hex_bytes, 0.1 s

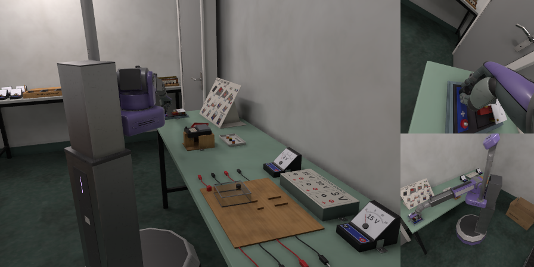R -286 560 2319, 0 100 -1, 26 1 97, 13, tips 14 33 121, 24 61 123, 7 62 123, -8 29 72, -16 30 62. Base. Camera 606, -1 31 95, 100 4 0

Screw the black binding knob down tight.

806800800802802A20FFF8008008008008008008008008008017FC7F27F78047EA800800800
